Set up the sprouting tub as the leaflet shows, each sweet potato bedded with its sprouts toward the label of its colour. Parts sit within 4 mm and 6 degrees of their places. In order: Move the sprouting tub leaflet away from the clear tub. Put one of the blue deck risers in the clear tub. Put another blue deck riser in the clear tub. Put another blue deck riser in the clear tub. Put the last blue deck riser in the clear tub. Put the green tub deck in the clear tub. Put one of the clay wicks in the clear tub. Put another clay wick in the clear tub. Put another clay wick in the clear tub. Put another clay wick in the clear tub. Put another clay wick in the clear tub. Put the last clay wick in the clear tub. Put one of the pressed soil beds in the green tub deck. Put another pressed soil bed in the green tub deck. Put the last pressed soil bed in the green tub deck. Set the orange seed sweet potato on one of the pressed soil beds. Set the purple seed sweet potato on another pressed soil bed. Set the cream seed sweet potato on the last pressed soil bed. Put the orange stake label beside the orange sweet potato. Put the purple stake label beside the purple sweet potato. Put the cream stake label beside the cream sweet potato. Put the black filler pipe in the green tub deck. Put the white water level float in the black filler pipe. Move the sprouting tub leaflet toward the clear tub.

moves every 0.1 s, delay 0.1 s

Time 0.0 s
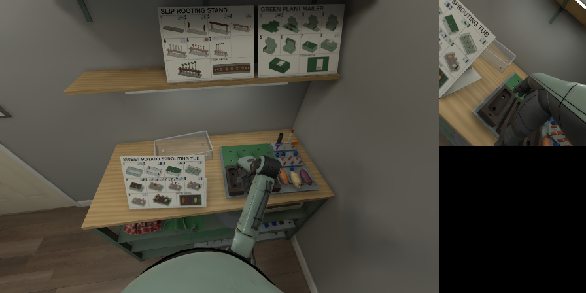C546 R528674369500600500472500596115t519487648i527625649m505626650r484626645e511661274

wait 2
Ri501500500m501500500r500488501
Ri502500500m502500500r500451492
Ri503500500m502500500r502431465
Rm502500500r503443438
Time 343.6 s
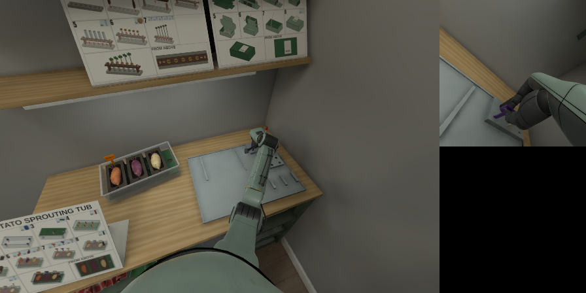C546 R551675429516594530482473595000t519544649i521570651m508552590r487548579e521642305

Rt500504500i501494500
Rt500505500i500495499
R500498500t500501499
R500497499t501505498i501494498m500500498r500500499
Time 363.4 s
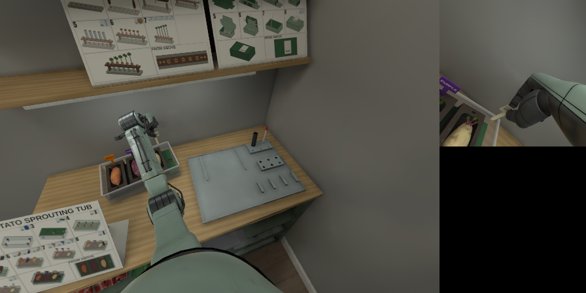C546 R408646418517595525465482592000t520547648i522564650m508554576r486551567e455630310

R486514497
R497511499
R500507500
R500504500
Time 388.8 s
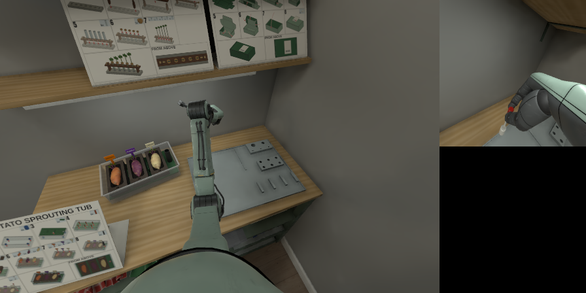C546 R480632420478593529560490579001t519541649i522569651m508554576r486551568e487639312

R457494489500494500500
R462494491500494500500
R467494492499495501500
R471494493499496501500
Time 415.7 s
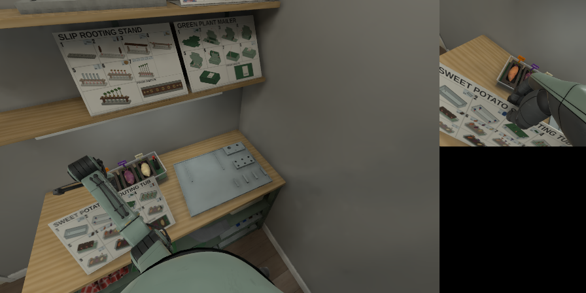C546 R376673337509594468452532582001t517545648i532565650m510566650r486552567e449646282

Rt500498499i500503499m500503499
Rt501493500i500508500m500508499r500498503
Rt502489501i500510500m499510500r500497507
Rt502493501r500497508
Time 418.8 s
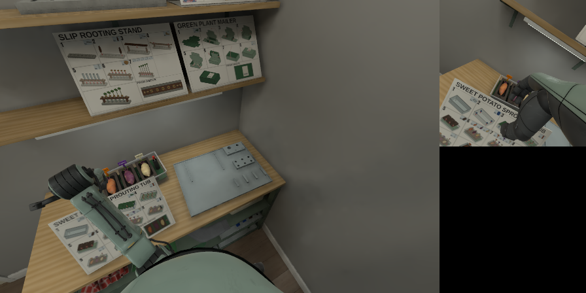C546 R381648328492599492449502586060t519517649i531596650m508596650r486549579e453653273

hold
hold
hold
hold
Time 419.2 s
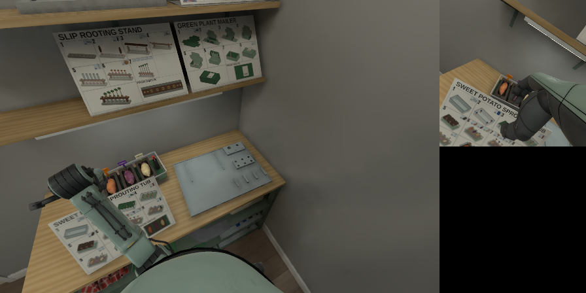C546 R381648328492599492449503586060t519517649i531596650m508596650r486549579e453653274

hold
hold
hold
hold
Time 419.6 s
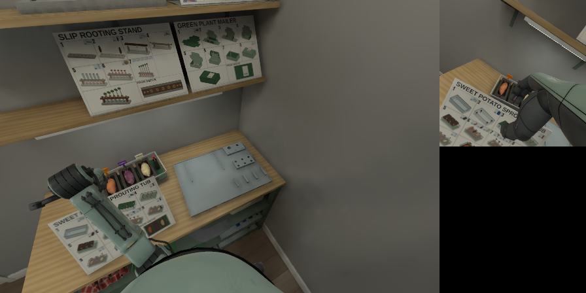C546 R381648328492599492449503586060t519517649i531596650m508596650r486549579e453653273

hold
hold
hold
hold
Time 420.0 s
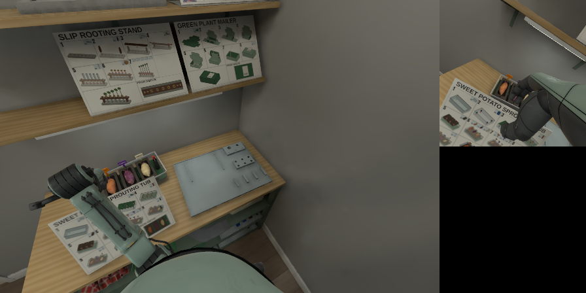C546 R381648328492599492449503586060t519517649i531596650m508596650r486549579e453653274

done
